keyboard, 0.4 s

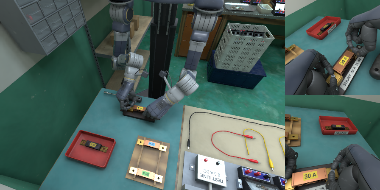R -64 596 415, 25 93 -28, -75 1 -66, 0, tips 18 35 106, 19 56 108, 7 43 67, -9 40 59, -21 40 54. L 30 595 390, -25 93 28, 76 0 65, 0, tips 18 -35 107, 19 -55 108, 7 -44 67, -9 -40 59, -21 -39 54. Base. Camera 633, 0 77 64, 100 0 0

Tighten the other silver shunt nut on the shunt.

R> q2 thumb 0 -3 2 index -1 4 2 middle 0 1 -2 ring -1 1 -1 little 0 0 -1 L> q2 thumb 0 2 1 index 0 -2 1 middle 0 0 -2 ring -1 -1 -2 little 0 -1 -1
